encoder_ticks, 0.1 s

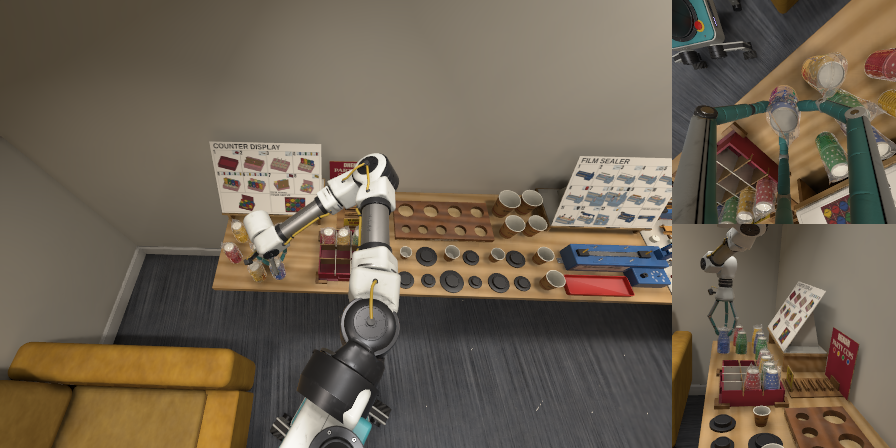R joints 90 69 -120 122 72 -65 98, 440 -342 119, 0 0 -100, 76 -65 0, 40, tips 0 -26 199, 22 13 199, -24 14 199. Torso joints 507. Base. Head -59 60. Camera 11 -68 1209, 26 -43 -86, -86 -52 0
3068,2835,681,3441,2865,1312,3160,40,0,-26,199,22,13,199,-24,14,199,507,0,0,2048,1377,2725

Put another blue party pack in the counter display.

3116,2924,694,3504,2888,1247,3119,25,0,-17,196,9,6,195,-11,6,196,506,0,0,2048,1377,2725
